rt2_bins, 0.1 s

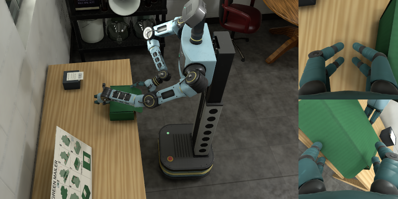R 378 -36 867, 80 18 -57, 56 -56 61, 109, tips 19 -62 131, 19 63 131, -19 63 131, -19 -62 131. L 625 -12 833, 30 -46 -83, -95 -16 -25, 17, tips 18 16 131, 19 -16 131, -19 -17 131, -19 16 131. Base. Camera 358 1277 2395, -3 -64 -77, -100 3 1

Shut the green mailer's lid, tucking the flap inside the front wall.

0 129 128 130 126 126 129 4 127 128 127 128 128 128 128 128 128 128 128 128 129 128 128 128 128 128 214 128 128 128 128 128 128 128 128 128 128 128 128 128 128 128
